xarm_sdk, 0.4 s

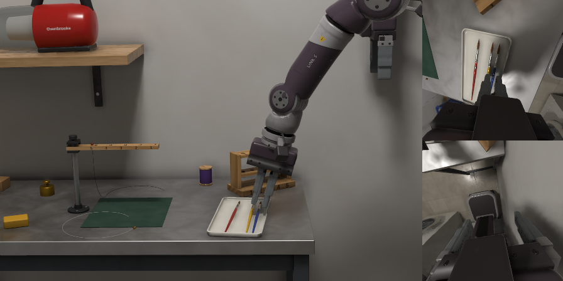R 298 -184 278, 0 0 -100, 0 -100 0, 94. L 572 8 39, 26 -3 -96, -96 10 -27, 12. Camera 575 1420 510, 7 -97 -24, -100 -6 -3
right.set_servo_cartesian([298.5, -184.2, 277.6, -180.0, 0.1, 0.0])
right.set_gripper_position(850)
left.set_servo_cartesian([572.4, 8.5, 38.5, -164.6, 0.0, -95.8])
left.set_gripper_position(111)

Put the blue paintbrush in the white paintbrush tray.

right.set_servo_cartesian([298.2, -184.3, 277.7, -180.0, 0.0, 0.0])
left.set_servo_cartesian([553.9, 9.9, 106.4, -164.9, 0.0, -95.8])
left.set_gripper_position(576)
